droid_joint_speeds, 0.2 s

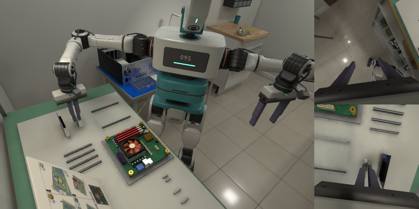R joints 94 85 -97 106 -90 86 -29, 389 -459 64, 1 0 -100, 77 -64 1, 10. L joints 121 87 -96 128 108 -109 -109, 299 368 199, 0 0 -100, 45 -89 0, 90. Torso joints 362. Base. Camera 950 28 703, -77 -13 -63, -23 97 7

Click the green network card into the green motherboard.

[0.00, -0.01, 0.00, -0.01, 0.00, -0.01, 0.00, 1.00, 0.00, 0.00, 0.00, 0.00, 0.00, 0.00, 0.00, 0.30, 0.000, 0.000, 0.000, 0.00]
